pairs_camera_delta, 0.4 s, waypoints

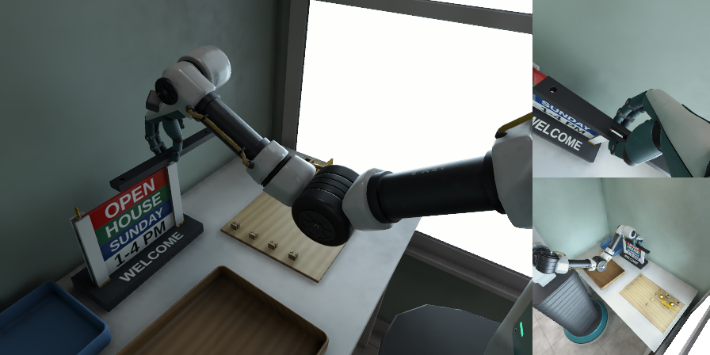R -207 -52 782, -3 82 58, -83 -34 44, 23, tips 15 28 124, 24 66 125, 6 66 125, -10 41 58, -20 38 54. Base. Camera 698, 3 -81 -58

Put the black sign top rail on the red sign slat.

position x=-77 y=+19 z=-31 rotation rx=+0.1 ry=+0.0 rz=+0.1 grip=-15 thumb thumb_x=+1 thumb_y=+16 thumb_z=-4 index index_x=-1 index_y=-8 index_z=-2 middle middle_x=+0 middle_y=-9 middle_z=-3 ring ring_x=+0 ring_y=+0 ring_z=+0 little little_x=+1 little_y=+1 little_z=+1 | base forward=+0 left=+0 turn_left=+0.0
